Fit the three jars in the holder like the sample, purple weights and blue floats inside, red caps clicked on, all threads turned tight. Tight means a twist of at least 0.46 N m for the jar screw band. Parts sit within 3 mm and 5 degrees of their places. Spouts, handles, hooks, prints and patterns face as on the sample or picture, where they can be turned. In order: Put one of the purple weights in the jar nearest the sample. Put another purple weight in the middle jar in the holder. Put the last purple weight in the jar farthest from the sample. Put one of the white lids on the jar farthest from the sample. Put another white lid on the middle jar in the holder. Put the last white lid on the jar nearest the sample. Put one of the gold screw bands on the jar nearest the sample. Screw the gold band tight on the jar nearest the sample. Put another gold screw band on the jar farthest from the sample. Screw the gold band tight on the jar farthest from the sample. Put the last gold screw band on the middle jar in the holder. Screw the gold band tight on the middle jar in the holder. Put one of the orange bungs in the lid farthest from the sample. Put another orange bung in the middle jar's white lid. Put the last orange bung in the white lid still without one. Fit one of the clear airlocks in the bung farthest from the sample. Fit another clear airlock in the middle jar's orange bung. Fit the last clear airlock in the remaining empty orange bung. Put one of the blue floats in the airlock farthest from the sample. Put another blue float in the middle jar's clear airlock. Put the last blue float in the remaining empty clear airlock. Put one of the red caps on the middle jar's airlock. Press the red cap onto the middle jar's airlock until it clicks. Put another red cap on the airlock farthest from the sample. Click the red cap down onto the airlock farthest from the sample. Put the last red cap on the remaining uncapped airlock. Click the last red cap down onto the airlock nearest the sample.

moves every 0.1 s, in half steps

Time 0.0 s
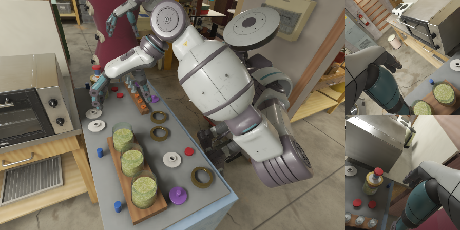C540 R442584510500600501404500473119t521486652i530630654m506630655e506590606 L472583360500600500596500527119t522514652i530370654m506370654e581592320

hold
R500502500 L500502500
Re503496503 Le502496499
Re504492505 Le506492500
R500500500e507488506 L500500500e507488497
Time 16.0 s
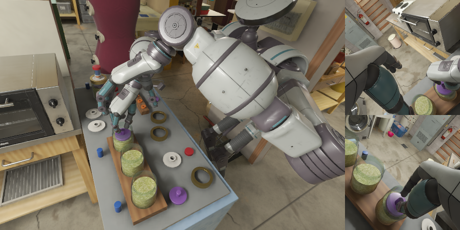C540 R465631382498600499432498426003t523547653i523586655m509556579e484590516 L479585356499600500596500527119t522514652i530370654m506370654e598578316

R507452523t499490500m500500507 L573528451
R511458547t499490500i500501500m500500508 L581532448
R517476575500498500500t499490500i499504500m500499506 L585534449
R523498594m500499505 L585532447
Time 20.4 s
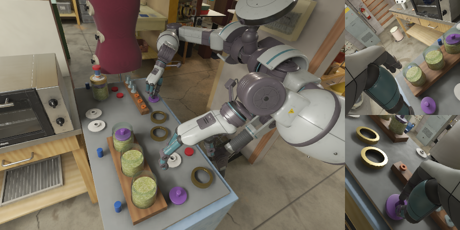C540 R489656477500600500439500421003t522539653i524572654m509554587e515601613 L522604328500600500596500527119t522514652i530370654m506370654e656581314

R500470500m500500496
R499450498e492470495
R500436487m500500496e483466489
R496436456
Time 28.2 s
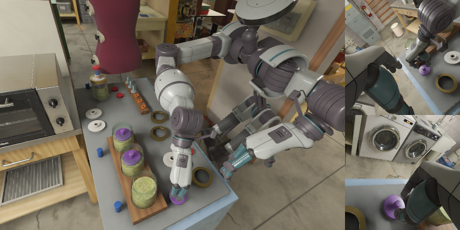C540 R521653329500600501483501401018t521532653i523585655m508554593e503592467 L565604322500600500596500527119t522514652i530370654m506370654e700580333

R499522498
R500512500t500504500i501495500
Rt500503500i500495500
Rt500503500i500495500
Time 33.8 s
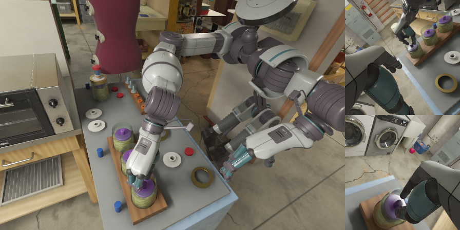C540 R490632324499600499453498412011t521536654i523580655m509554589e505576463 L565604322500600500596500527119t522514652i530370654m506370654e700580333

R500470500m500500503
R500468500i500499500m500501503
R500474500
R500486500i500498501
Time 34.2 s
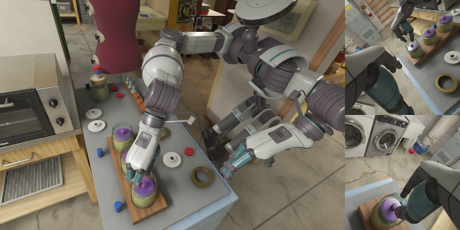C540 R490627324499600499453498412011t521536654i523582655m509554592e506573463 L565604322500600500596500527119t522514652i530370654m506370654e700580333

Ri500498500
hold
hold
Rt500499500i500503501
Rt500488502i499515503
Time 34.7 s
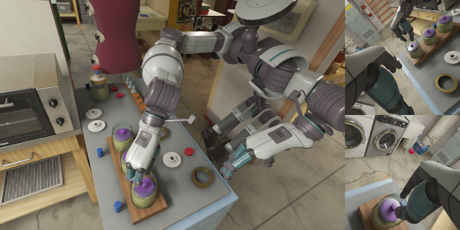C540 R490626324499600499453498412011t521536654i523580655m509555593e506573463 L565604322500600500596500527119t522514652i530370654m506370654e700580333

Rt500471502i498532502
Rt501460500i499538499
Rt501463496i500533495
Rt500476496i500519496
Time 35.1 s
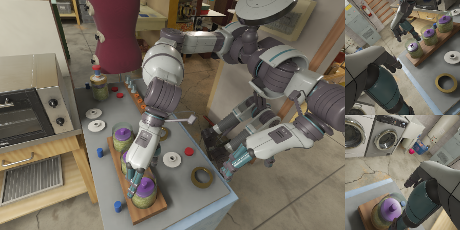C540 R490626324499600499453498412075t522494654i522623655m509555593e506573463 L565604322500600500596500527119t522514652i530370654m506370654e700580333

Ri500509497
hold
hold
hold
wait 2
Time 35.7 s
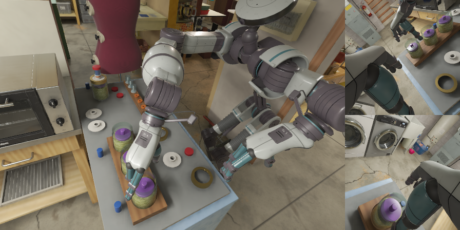C540 R490626324499600499453498412086t521486652i522630652m509555593e506573463 L565604322500600500596500527119t522514652i530370654m506370654e700580333

R501490502t500506501i500491502
R501480504t500510501i500487502
R505474509t500512501i500486502
R511476517t500511500i500488500
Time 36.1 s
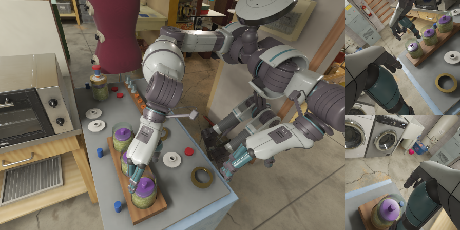C540 R491622325499600499453498412067t521498653i522616655m509555593e505571464 L565604322500600500596500527119t522514652i530370654m506370654e700580333

R516484530t500511500i500489500
R522496541t500511500i500489498
R527504548t500510499i500490492
R528506551t500510494i501490487
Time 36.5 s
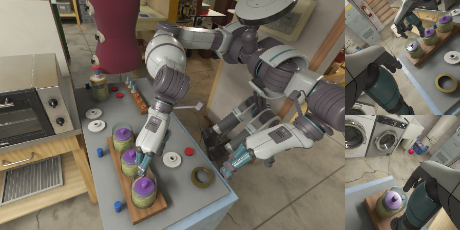C540 R495621333498600498453498412049t521509653i522602652m509555593e500568472 L565604322500600500596500527119t522514652i530370654m506370654e700580333

R529508553t502511486i503491484
R531508554t503511482i502496492
R531508554503500497500t501505490i501496494
R531510554t500504493i500497497
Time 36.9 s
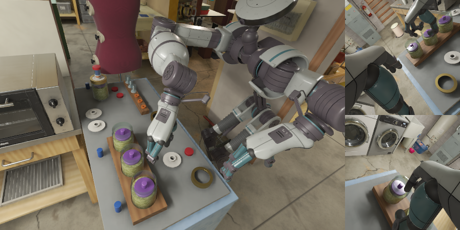C540 R503623346499600499453499412030t524523636i524592637m509555593e495567483 L565604322500600500596500527119t522514652i530370654m506370654e700580333

R530518551t500501499i500499500m500499499
R527526548502500499500t500503499i500499501m500499497
R524538542t500500498i500499499m500499500
R521546539t500499501i500500499m500500501
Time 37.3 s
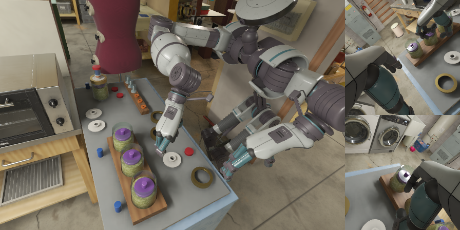C540 R509630357499600499453499412027t524525634i525590636m509554592e492568491 L565604322500600500596500527119t522514652i530370654m506370654e700580333

R520550535t500501500i500498498m500500499
R519550533t500501499i500500499m500501500
R518550532502500499500
R518550530
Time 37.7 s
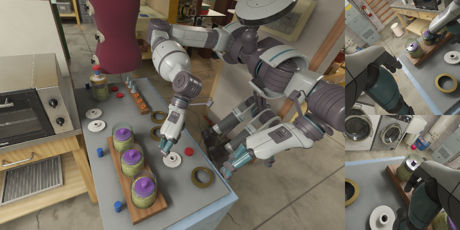C540 R512639363499600500453499412026t524526634i525590635m509555592e489572496 L565604322500600500596500527119t522514652i530370654m506370654e700580333

R515548524m500500501
R512546519
R507540512
R503538507
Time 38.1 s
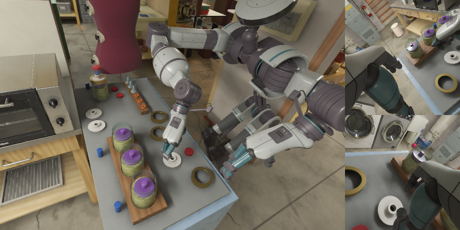C540 R515650368500600500453500412026t524526633i525591635m509554593e488578499 L565604322500600500596500527119t522514652i530370654m506370654e700580333

R501532504
R501526502
R500514500
R500504500
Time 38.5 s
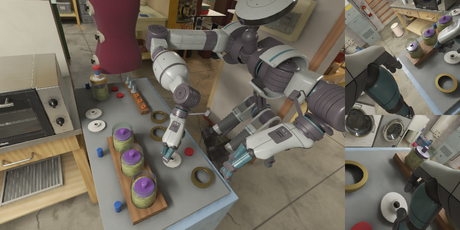C540 R515654368500600500453500412026t524526633i525591635m509554593e488581499 L565604322500600500596500527119t522514652i530370654m506370654e700580333

R500500500
hold
R500502500
R503514501
R503526503
R503534501
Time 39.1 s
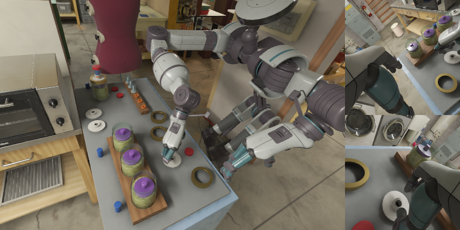C540 R516656368500600500453500412026t524526633i525591635m509554593e488583499 L565604322500600500596500527119t522514652i530370654m506370654e700580333

R500534500t500502500i500499500
R500530500t500505500i500496501
R500522500
Rt500504500i500495500
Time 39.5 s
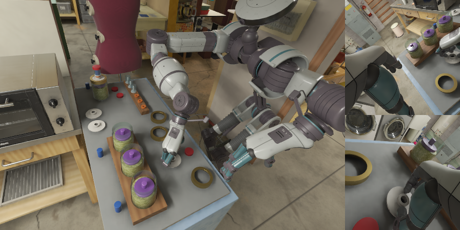C540 R516663368500600500453500412022t524529633i525588635m509554593e488587498 L565604322500600500596500527119t522514652i530370654m506370654e700580333

Ri500495500
R501504502502500499500t500502500
Rt500502500i500496500
Rt500502500i500496501
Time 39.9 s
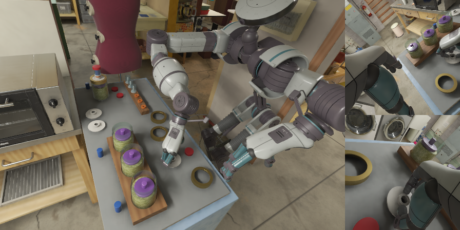C540 R516664368500600500453500412016t524532633i526583635m509554593e488587498 L565604322500600500596500527119t522514652i530370654m506370654e700580333

Rt500503500i500496501
Rt500503500i500501501
Rt500500499i500500499
Rt500502499i500498499m500500497
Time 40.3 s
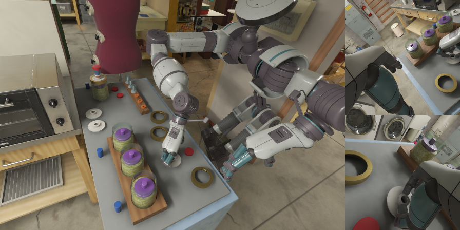C540 R516664368500600500453500412014t524534633i526581634m509554593e488587498 L565604322500600500596500527119t522514652i530370654m506370654e700580333

Rm500499496
Ri500497500
Ri500497500m500500496
Rt500503499m500500496
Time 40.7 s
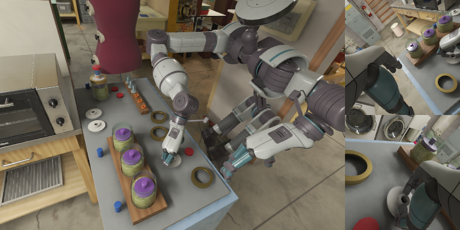C540 R516664368500600501453500412012t524534633i526580634m509554588e488587498 L565604322500600500596500527119t522514652i530370654m506370654e700580333

Rm500500496
R500500500i500497500m500500496
R500490500
R500476500m500501497
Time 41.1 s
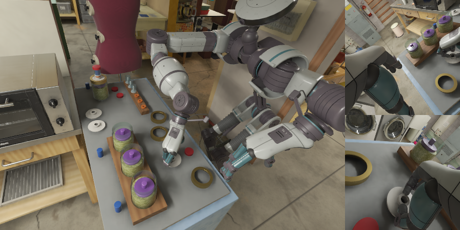C540 R516662368500600501453501412012t524535633i526580635m509554583e488586498 L565604322500600500596500527119t522514652i530370654m506370654e700580333

R497456499
R497440497
R491428482
R480424465
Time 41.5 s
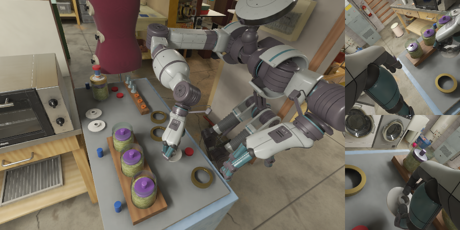C540 R514649366500600501453500412012t524535633i526580635m509555582e488579498 L565604322500600500596500527119t522514652i530370654m506370654e700580333

R471426447
R463430437
R462432433e520482450
R462434433e520490452
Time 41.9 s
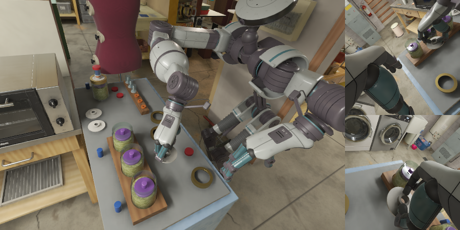C540 R506634352500600501453501412012t524535633i526580635m509555582e492573489 L565605322500600500596500527119t522514652i530370654m506370654e700580333

R461444429
R457454424
R456474423
R457490424i501496498m500500499
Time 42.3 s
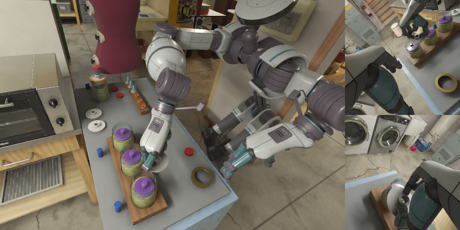C540 R497625336501600502453502412012t524535633i526580635m509555582e498571475 L565604322500600500596500527119t522514652i530370654m506370654e700580333

R460502434
R467506446
R478508464
R487508477
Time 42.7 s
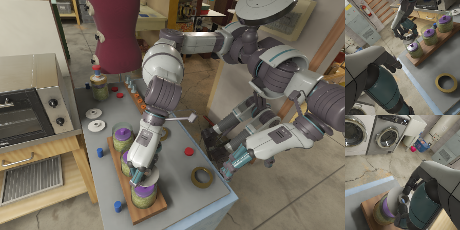C540 R491626325500600501453501412012t524535633i526580635m509555581e505574464 L565604322500600500596500527119t522514652i530370654m506370654e700580333

R493506488
hold
hold
hold
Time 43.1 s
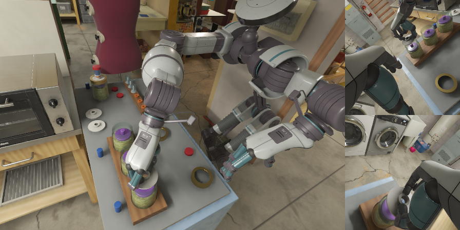C540 R491627324500600501453501412012t524535633i526580635m509555581e506574462 L565604322500600500596500527119t522514652i530370654m506370654e700580333

R498508501
R496518501497500499500
R496526501
R498528501
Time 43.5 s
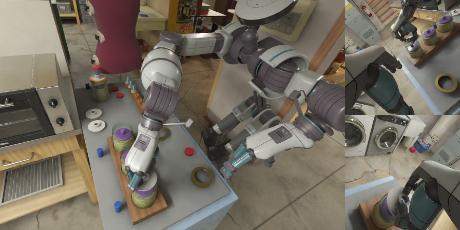C540 R490630324500600500453500412012t524535633i526580635m509555581e505576463 L565604322500600500596500527119t522514652i530370654m506370654e700580333

R500522500
R500516500
hold
R500502500
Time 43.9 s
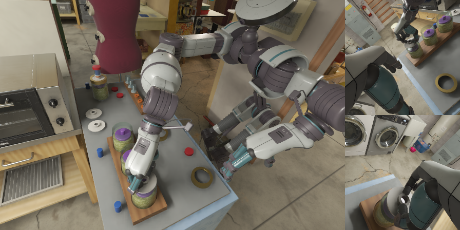C540 R490633325500600500453500412012t524535633i526580635m509555581e505578463 L565604322500600500596500527119t522514652i530370654m506370654e700580333

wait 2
Rt500501500i500498500
R500500500t500500501i500499500
Rt500499500i500501500
R500500500
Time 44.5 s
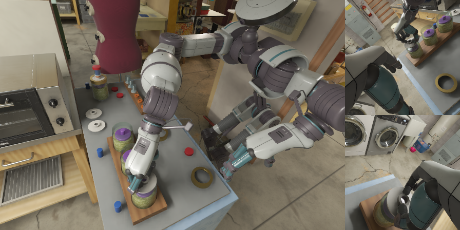C540 R490633325500600500453500412014t524534633i526581635m509555581e505578463 L565604322500600500596500527119t522514652i530370654m506370654e700580333

Rt500499499i500501499
R500496500t500498500i500501500
R498480501t500494500i499506500m500500501
R494462507t500492500i499509500m500499506
R479462529500504500500t500494500m500500507
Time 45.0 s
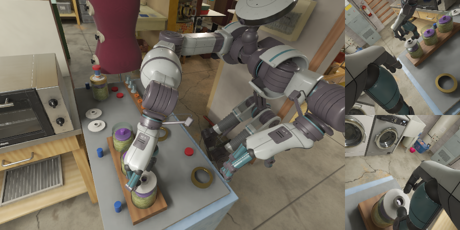C540 R489628326500600499453500412024t524527633i525588635m509554584e505576464 L565604322500600500596500527119t522514652i530370654m506370654e700580333

R460476553500506500500t500498500i499504500m500500508
R441490571500508500500m500500506
R434500580502510499500m500500505
R432504586502510499500
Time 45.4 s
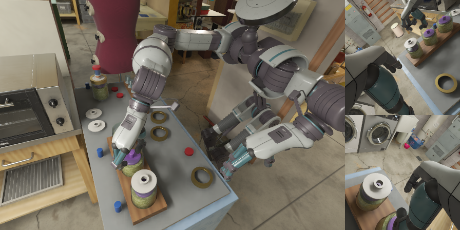C540 R478626339500600500447500415026t524526633i525590635m509554591e497573477 L565604322500600500596500527119t522514652i530370654m506370654e700580333

R434504585500510500500
R434504585500510500500
R434504585502510499500
R434502585502510499500
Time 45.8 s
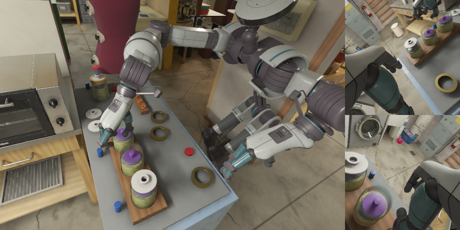C540 R462627360500600500440500420026t524526633i525590635m509554593e490573494 L565604322500600500596500527119t522514652i530370654m506370654e700580333

R433502583500510500500
R434504585500510500500
R434508585502510499500
R437520582502508499500
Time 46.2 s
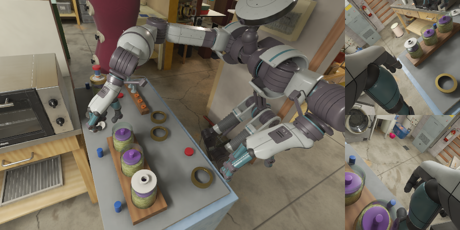C540 R449628376499600500435499424026t524526633i525590635m509554593e485574510 L565604322500600500596500527119t522514652i530370654m506370654e700580333

R439534576500508500500
R440548574500508500500
R442556573502508499500
R444560572502508499500
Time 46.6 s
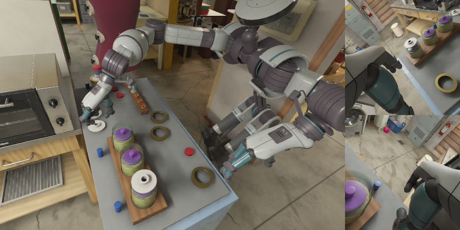C540 R435639394500600500430500428026t524526633i525590635m509554593e483579523 L565604322500600500596500527119t522514652i530370654m506370654e700580333

R445558570500510500500
R449554564500508500500
R455548556501506502500
R467544542501506502500
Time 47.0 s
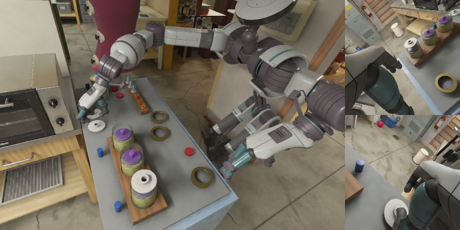C540 R425650408499600500426500432026t524526633i525590635m509554593e483586533 L565604322500600500596500527119t522514652i530370654m506370654e700580333

R477534530
R489520515500502500500
hold
hold
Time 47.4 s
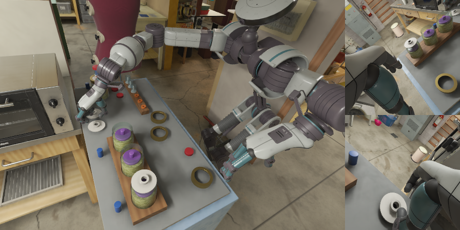C540 R422654410500600500425500433026t524526633i525590635m509554593e483588535 L565604322500600500596500527119t522514652i530370654m506370654e700580333

hold
hold
R503512501
R507526502
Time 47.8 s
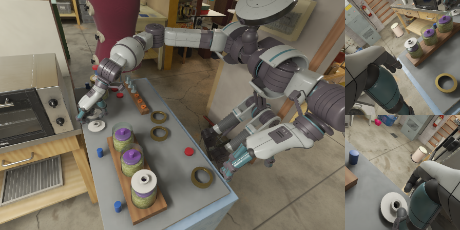C540 R423656411499600500425500433026t524526633i525590635m509554593e483589535 L565604322500600500596500527119t522514652i530370654m506370654e700580333

R505536502502500499500
R502536499t500502500i500499500
R499532498t500505500i500495500
R500524500
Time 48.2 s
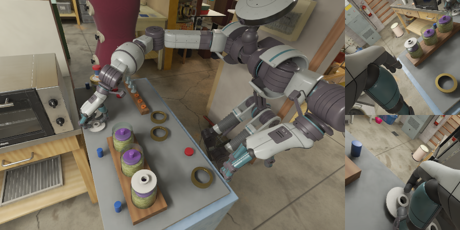C540 R423663411500600501425500433022t524529633i525587635m509554593e483592535 L565604322500600500596500527119t522514652i530370654m506370654e700580333

Rt500504500i500496500
R501504502i500496501
Ri500496501
Rt500502500i500496501
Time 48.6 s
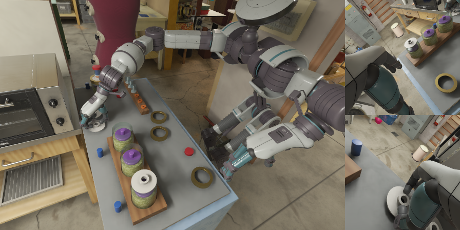C540 R423663411499600501425500433016t524532633i526583635m509554593e483593535 L565604322500600500596500527119t522514652i530370654m506370654e700580333

R500504500t500503500i500496500
Rt500503500i500495500
Rt500499500i500500501
Rt500501499i500499500m500500499
Rt500502499i500498499m500499496
hold
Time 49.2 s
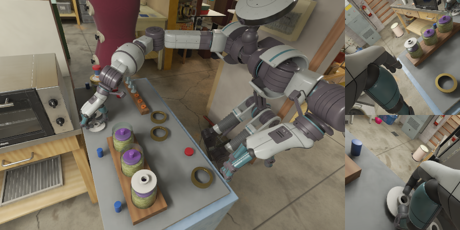C540 R423663411500600501425500433013t524534633i526580635m509554590e483593535 L565604322500600500596500527119t522514652i530370654m506370654e700580333

Rt500503499i500497499m500500496
Rm500500496
Rm500500496
R500502500m500500496
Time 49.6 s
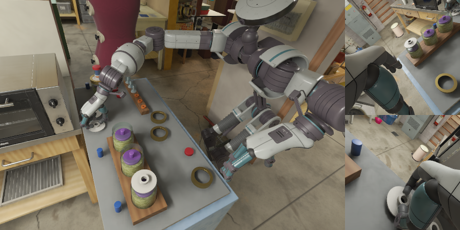C540 R423663411500600501425500433012t524534633i526580634m509554585e483593535 L565604322500600500596500527119t522514652i530370654m506370654e700580333

R500500500
R500488500m500500497
R500472500
R500450500m500501498
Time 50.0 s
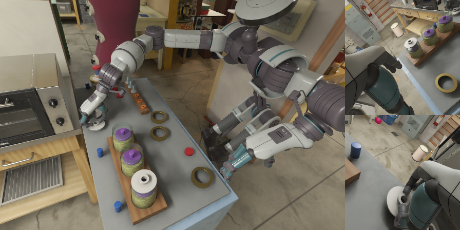C540 R423661411500600501425500433012t524535633i526580635m509554582e483591535 L565604322500600500596500527119t522514652i530370654m506370654e700580333

R505436496
R518428480
R535424461
R547426448
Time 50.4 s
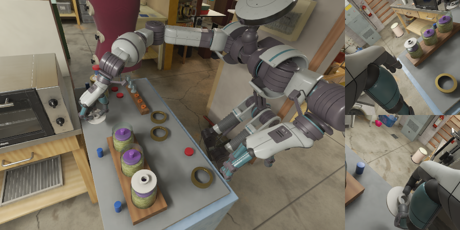C540 R428644405500600501425500433013t524535633i526580635m509555581e483584533 L565604322500600500596500527119t522514652i530370654m506370654e700580333

R554428439
R558432438
R556434438500502500500e505456451
R559444435e507456446
